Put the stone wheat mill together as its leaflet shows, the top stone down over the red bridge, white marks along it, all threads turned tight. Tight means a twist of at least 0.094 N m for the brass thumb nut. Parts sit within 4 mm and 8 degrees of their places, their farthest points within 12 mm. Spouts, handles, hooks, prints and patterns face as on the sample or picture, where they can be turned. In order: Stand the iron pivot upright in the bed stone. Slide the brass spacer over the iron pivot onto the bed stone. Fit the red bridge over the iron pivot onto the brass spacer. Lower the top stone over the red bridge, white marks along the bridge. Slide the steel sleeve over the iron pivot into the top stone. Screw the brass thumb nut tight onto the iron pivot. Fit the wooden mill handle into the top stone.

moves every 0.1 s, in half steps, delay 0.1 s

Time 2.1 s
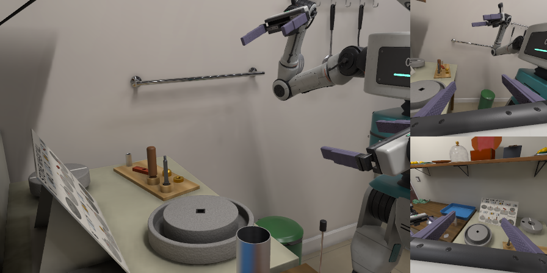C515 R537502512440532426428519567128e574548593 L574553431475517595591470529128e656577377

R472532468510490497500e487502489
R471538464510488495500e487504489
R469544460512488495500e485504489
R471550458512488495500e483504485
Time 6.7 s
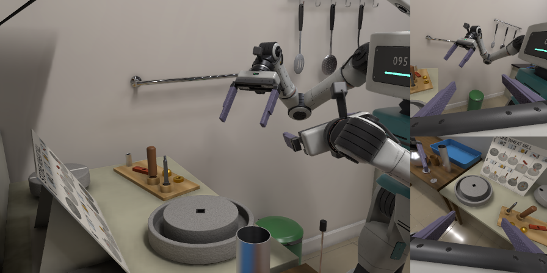C515 R526563521459574447421500561128e592567592 L560553461508517598595470498128e620577383

B500500422
B500500419
B500500418
L501500502500500500500 B500500419
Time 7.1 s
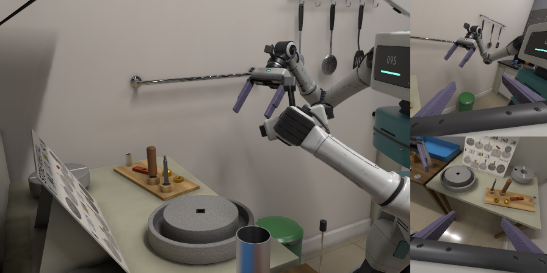C515 R536563548449574457436500577128e613567602 L557553482529517594593470477128e602577391

B500500421
B500500422
B500500425
B500500429
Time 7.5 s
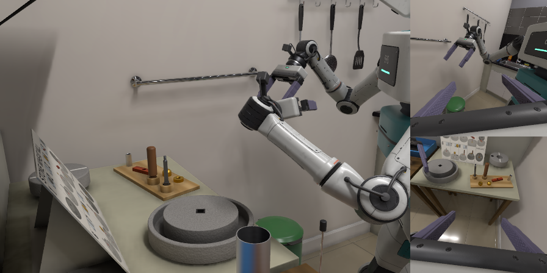C515 R554563575440574470456500590128e642567609 L559553506551517584584470456128e580577408

L500500497 B500500435
B500500441
B500500447
R498500499 B500500454
